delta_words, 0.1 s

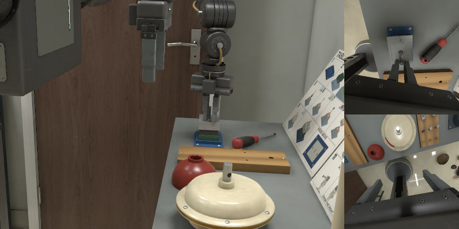R -27 150 791, 0 100 0, -11 0 -99, 110. L 121 359 1194, 0 100 0, 94 0 -34, 14. Base. Camera 444, 1 29 96, 100 -4 0

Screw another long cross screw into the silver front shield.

R right 0 L right 0 ccw 30 B500500500
